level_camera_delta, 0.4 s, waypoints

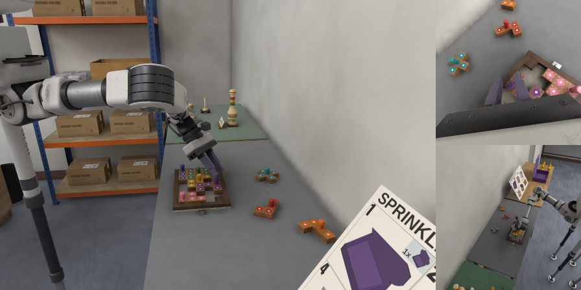R -8 432 875, 56 75 -35, -53 0 -85, 26. Base. Camera 507, 0 36 93, 100 1 0

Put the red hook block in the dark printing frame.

R546475457500487501512 B500500500
